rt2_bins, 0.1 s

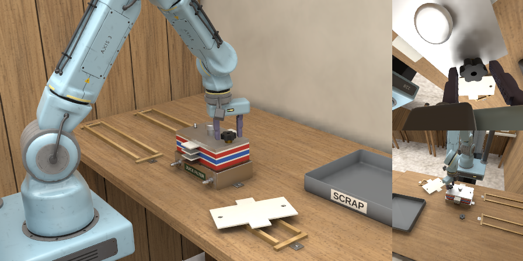R 499 -6 136, 0 0 -100, 93 -38 0, 47. Base. Camera -273 -1059 634, 52 78 -35, 82 -57 -5

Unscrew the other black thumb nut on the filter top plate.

0 131 131 128 128 127 85 88 128 128 128
